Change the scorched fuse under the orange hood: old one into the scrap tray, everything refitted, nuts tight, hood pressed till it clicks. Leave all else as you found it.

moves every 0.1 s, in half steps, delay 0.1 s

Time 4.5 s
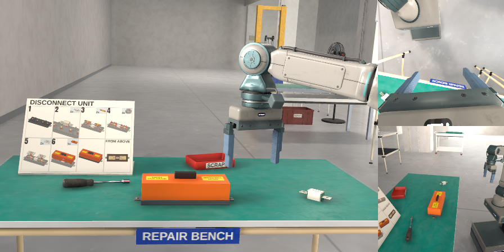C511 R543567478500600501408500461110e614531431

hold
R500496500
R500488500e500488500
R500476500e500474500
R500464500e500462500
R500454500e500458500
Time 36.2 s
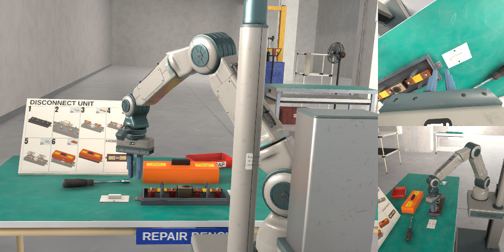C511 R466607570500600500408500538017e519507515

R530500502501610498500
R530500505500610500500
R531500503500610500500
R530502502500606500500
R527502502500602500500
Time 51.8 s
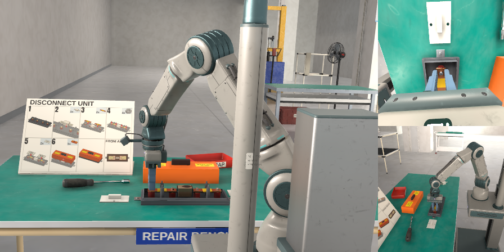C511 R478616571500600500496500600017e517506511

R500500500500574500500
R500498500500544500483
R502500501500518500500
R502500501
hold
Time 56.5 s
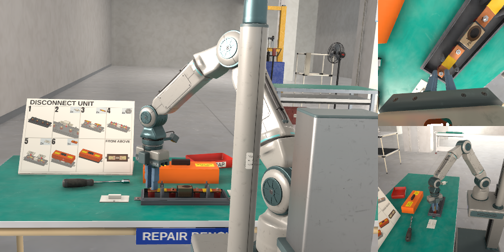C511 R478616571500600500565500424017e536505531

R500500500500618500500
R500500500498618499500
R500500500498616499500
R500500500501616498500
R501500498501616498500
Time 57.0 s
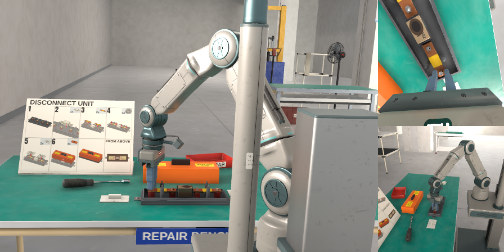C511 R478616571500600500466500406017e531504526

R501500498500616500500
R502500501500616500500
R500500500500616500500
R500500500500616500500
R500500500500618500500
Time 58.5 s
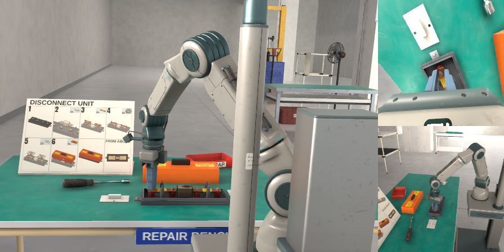C511 R478616571500600500530500596017e514508508

hold
hold
hold
hold
R502500501501452498500
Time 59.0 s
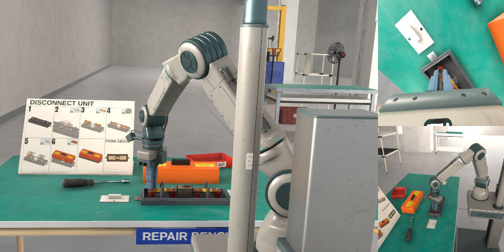C511 R478616571500600500542500591009e513508507

R502500501500402500500
R502500501500380500500
R502500501500380500500
R502500501500380500500
R502500501500380500500
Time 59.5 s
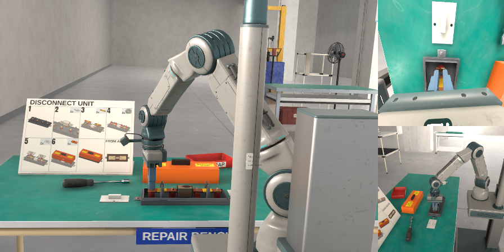C511 R478616571500600500467500594009e518506512

R502500501500380500500
R502500501500380500500e519496521
R502500501500380500500
R502500501500380500500
R502500501500380500500
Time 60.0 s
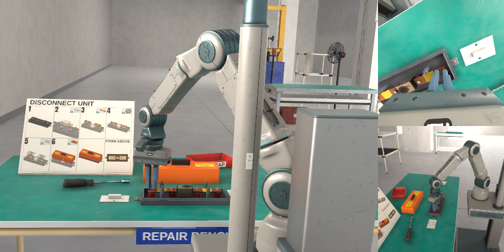C511 R478616571500600500401500514009e524504518

R500500500500380500500
R500500500500380500500
R500500500500380500500
R499500502500380500500
R499500502500378500500
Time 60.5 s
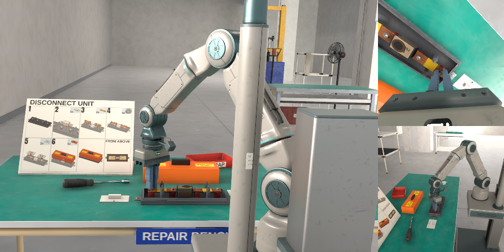C511 R479616571500600500441500419009e530504524

R500500500499378502500
R500500500499380502500e517502520
R500500500500380500500
R500500500500380500500
R500500500499380502500
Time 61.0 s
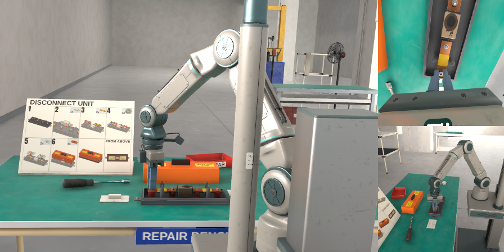C511 R479615571500600500545500411009e535505530

R500500500500380503500
R500500500500380503500
R500500500500388500500
R500500500500428500500
R500500500500472500500
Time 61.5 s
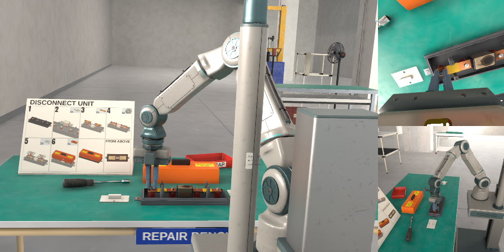C511 R478616571500600500600500497009e541507537

hold
hold
R500500500500500500510
R500500500500500500508
R500500500500508500500
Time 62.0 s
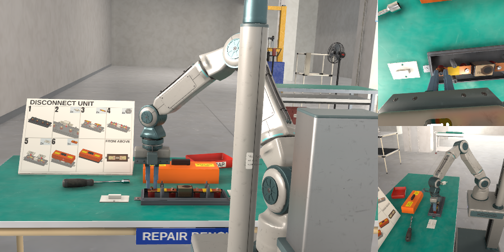C511 R478616571501600500600499509019e542507538

R501500498500548500500
R501500498500590500500
R500500500500612500500
R500500500500616500500
R502498501500616500500
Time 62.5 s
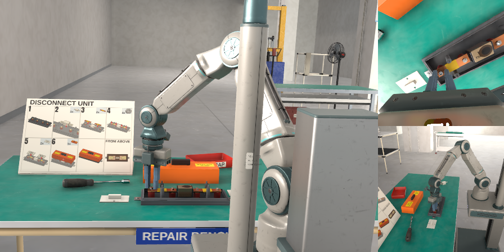C511 R478616571500600500590500457017e539506534

R500498500500616500500
R500500500498616499500
R500500500498616499500
R500500500501616498500
R500500500501618498500
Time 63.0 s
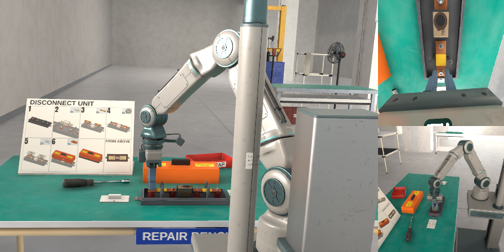C511 R479616571500600500507500400017e534504528

R500500500500618500500
R502500501500616500500
R501500498500616500500
R500500500498616499500e474502472
R500500500500616500500
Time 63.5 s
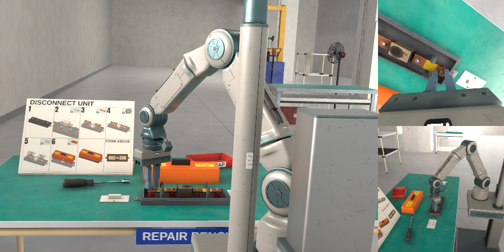C511 R479616571500600500417500445017e528504522

R500500500500616500500
R500500500500616500500
R500500500500616500500
R500500500500616500500
R501500498500616500500
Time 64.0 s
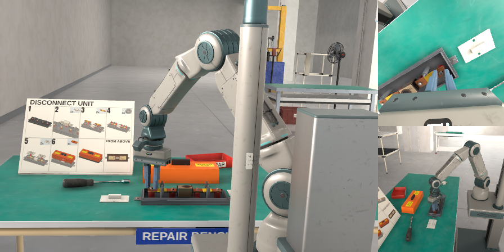C511 R478616571500600500411500545017e522505516

R500500500500616500500
R500500500500618500500
R500498500500618500500
R500500500500612500500
R500500500500586500500
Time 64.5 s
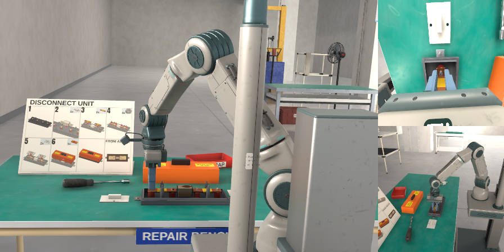C511 R478615571500600500496500600017e516507510

R500500500500558500483
R502500501500530500500
hold
hold
hold
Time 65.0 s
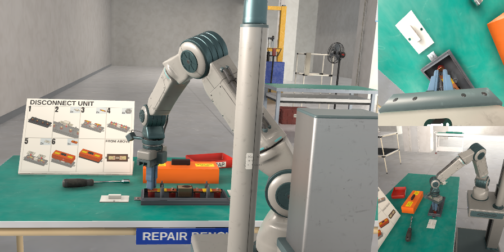C511 R478615571500600500542500591009e513508507

hold
R500500500501452498500
R500500500501406498500
R502500501498384499500
R502500501497382500500
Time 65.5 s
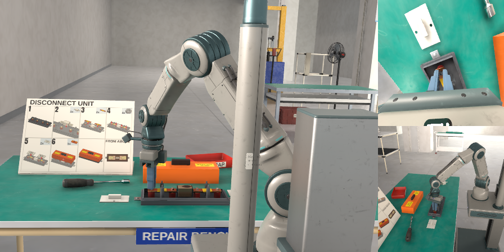C511 R478615571500600501510499599009e515507509

R502500501499382502500
R502500501500382500500
R502500501500382500500e519494518
R502500501500382500500
R502500501500382500500
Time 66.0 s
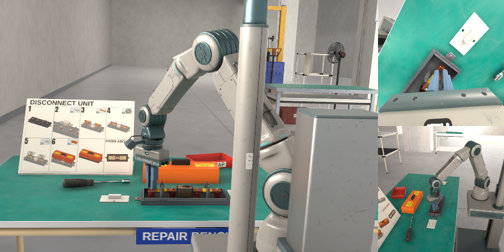C511 R478615571500600500418500557009e521505515

R502500501500380500500
R502500501500382500500
R502500501500382500500
R502500501500382500500
R502500501500382500500
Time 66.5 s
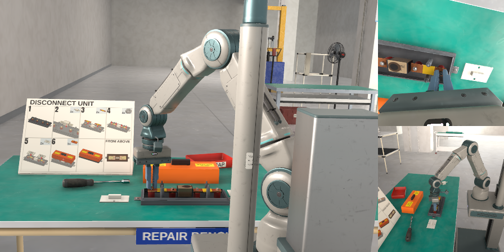C511 R478615571500600500411500455009e527504521

R500500500500382500500
R500500500500382500500
R500500500499382502500
R500500500499382502500
R500500500500380500500e517504520
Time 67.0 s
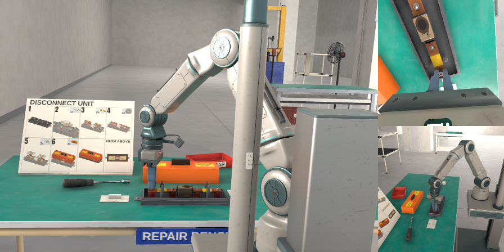C511 R479615571500600500497500400009e533504527

R500500500500380500500
R500500500500382500500
R500500500499382502500
R502498501500382503500
R502496501500390503500
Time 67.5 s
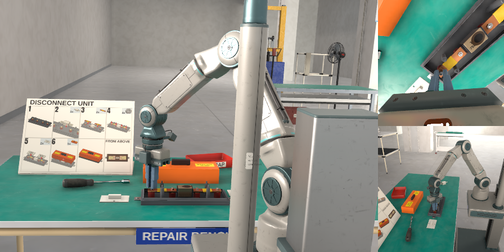C511 R478615571501600500586499450009e538506533

R500496500500430500500
R500496500500472500500
hold
hold
hold
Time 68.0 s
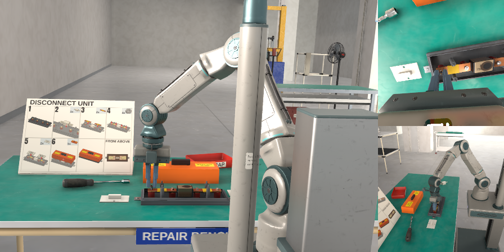C511 R478614571500600500600500501009e542506537

hold
R500494500
R501486498500502500500
R501470490500514500500
R502460476500530500500
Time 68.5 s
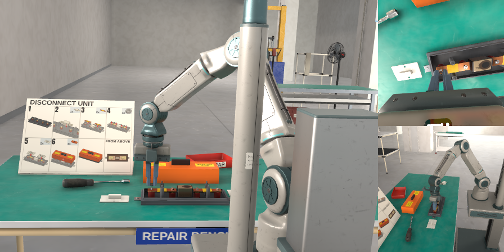C511 R479613571500600500600500499009e542506536

R503464453500562500500
R507480433500590497500
R508496420500606497500
R508514420498606499500
R506544440500580500500
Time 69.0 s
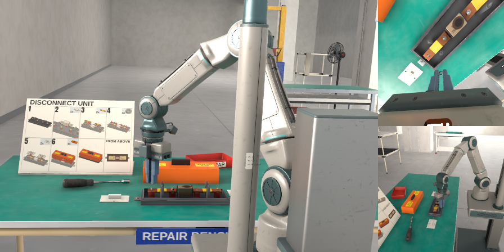C511 R480607556500600500576500435009e543499523

R503572466500548500500
R502574486498522499500
R501558496
R501536498
R500520500
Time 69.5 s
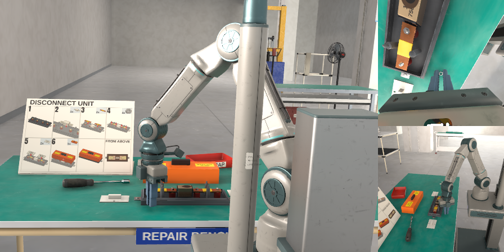C511 R481623549501600500552499414009e536501523

R499510502
R500506500
hold
hold
R500500500500500500510
R500500500500500500507
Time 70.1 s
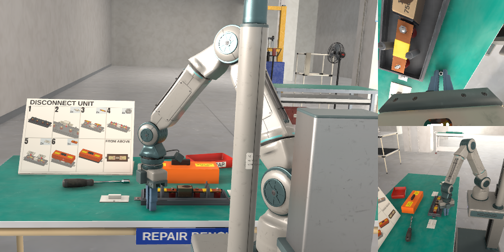C511 R480625549500600500552500415009e535502524

hold
hold
hold
R500490500
R502478501
R502462501
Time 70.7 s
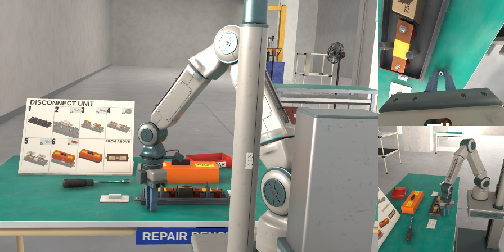C511 R480624549501600500552500415016e535502524

R502448501500502500500
R505432512500514500500
R516428527500532500500
R530450554500562500500
R540480576500586500500
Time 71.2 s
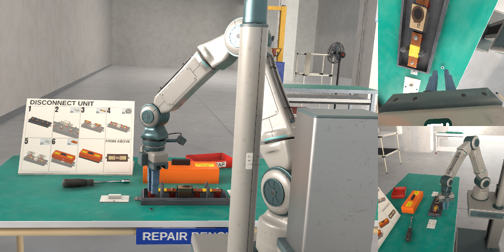C511 R482610552500600500542500409016e542497518

R545500583500594500500
R542502577500588500500
R533502560500570500500
R523502543500550500500
R513508522500528500500
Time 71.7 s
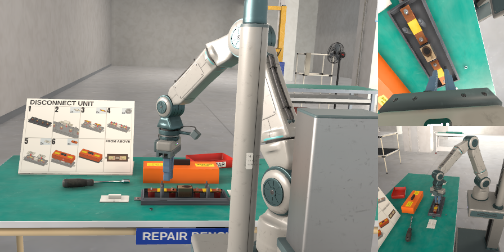C511 R492607570500600500469500405016e543498521

R506510508
R500508500
R500504500
R500502500
hold
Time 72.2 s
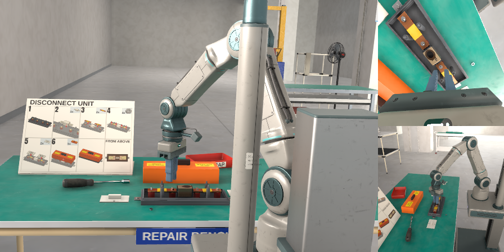C511 R494609573500600500458500409016e543499522

hold
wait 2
R500512500
R498524499501498498500
R500530500
R500526500
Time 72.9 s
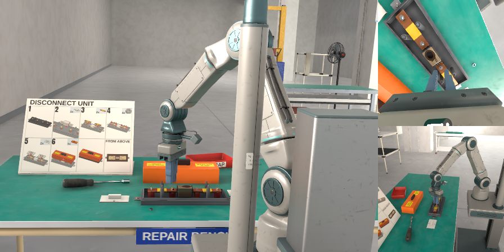C511 R494612573500600500458500409016e542499524

R501518498
R501510498
R500504500
R500502500500500500484
R500502500
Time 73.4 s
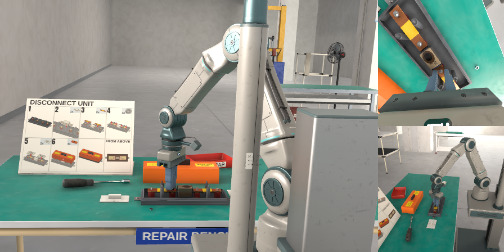C511 R494616573500600501459501409016e540501525

hold
hold
R500500500500492500500
R500500497500456500500e503502503
R500500494500418500500
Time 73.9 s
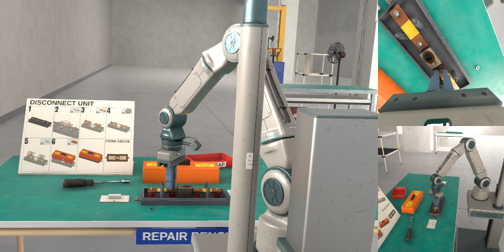C511 R494616573500600501460501408009e540501526

R500500494500396500500
R501500493499392502500
R502500494499392502500
R502500494500392500500
R505500494500392500500
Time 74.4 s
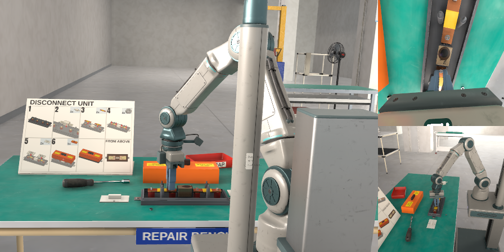C511 R494616572500600500544500410009e545501529

R504500495500400500500
R504500495500436500500
R503500497498474499500
hold
hold
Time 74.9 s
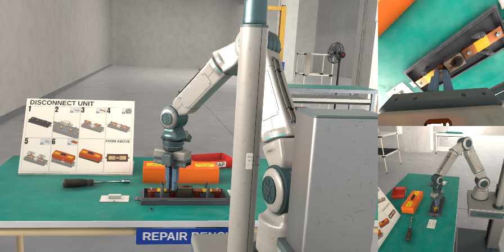C511 R494616571500600501591500459009e549502532

R501500498500502500510
R501500498500502500504
R505500497498510499500
R500500497498546499500
R493500499498586499500
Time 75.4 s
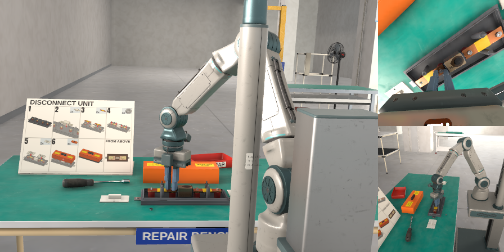C511 R494616571500600501590500457012e549502532

R493500502500608500500
R495500506500612500500
R498500509500612500500
R501500508500612500500
R504498508500612500500
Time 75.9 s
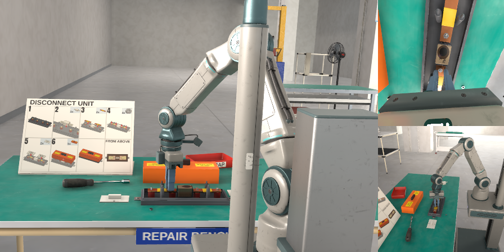C511 R493616572500600500523500403013e543501528

R505498507500610500500
R503500505501610498500
R505502504500604497500
R503500503500576500500
R503500503500544500487
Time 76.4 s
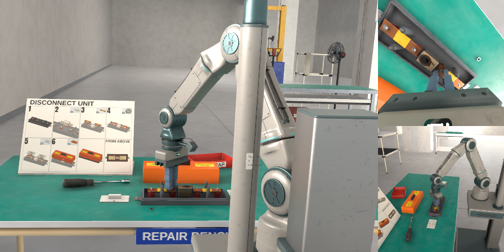C511 R494616574501600500432501427013e538501524

R503500500500518500500
hold
hold
R501500498500492500500
R500500497500452500500
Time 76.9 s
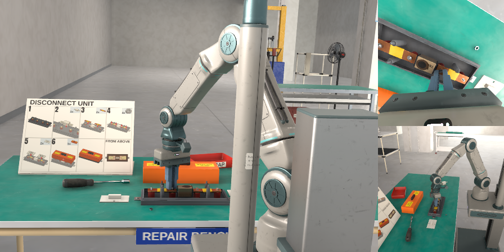C511 R494616574500600500418500442009e538501523

R498500496500410500500e509500508
R498500493498388499500
R498500493498384499500
R501500493500384500500
R502500494499384502500
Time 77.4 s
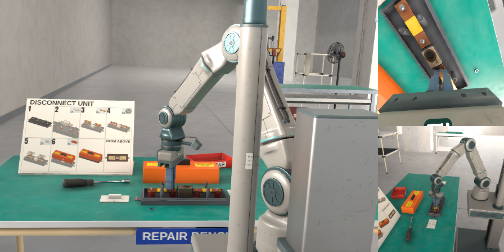C511 R493616573501600500478501402009e540501526

R504500493499384502500
R505500494500384500500
R507500495500384500500
R505500497500392500500
R504500498500432500500
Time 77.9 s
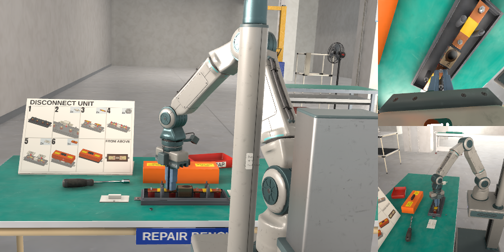C511 R494616571500600500574500433009e547501530

R503500500500474500500
hold
hold
R502500501500500500510
R502500501500500500504
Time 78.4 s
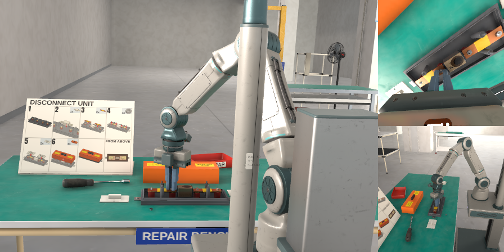C511 R494616571500600500591500459009e549502532

R504500498500508497500
R498500499501546498500
R493500499500586500500
R493498502500608500500
R495498506498610499500
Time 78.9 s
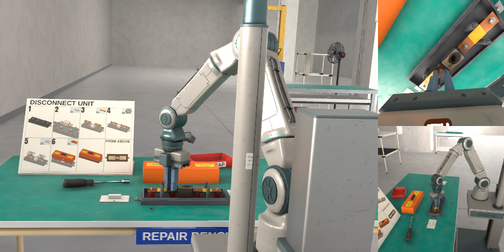C511 R494616571500600500574500433013e547501530

R496500507498610499500
R501500508500610500500
R504500508501612498500
R505498507501612498500
R503500505500610500500
